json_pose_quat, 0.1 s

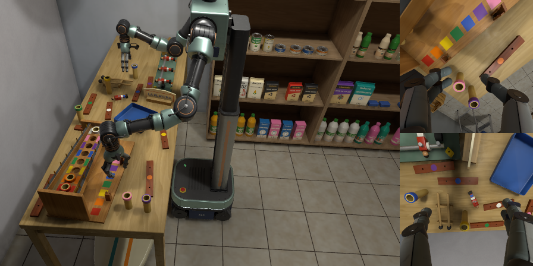R 528 -208 250, 0 0 -100, 0 100 0, 126, tips 0 -75 146, 12 74 147, -12 74 147. L 415 593 180, -3 -4 -100, -73 -68 5, 53, tips 0 35 146, 12 -35 146, -12 -34 147. Base. Camera 78 1501 1260, -1 -74 -67, -100 -3 5
{"right": {"position": [0.528, -0.208, 0.250], "rotation": [0.001, 0.000, -1.000, 0.000], "gripper": 0.126, "thumb": [0.000, -0.075, 0.146], "index": [0.012, 0.074, 0.147], "middle": [-0.012, 0.074, 0.147]}, "left": {"position": [0.415, 0.593, 0.180], "rotation": [0.023, 0.918, -0.397, -0.004], "gripper": 0.053, "thumb": [0.000, 0.035, 0.146], "index": [0.012, -0.035, 0.146], "middle": [-0.012, -0.034, 0.147]}, "base": [0.000, 0.000, 0.000]}

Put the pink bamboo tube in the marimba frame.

{"right": {"rotation": [0.001, 0.000, -1.000, 0.001]}, "left": {"position": [0.388, 0.635, 0.158], "rotation": [0.011, 0.928, -0.372, -0.004], "index": [0.012, -0.034, 0.147]}}
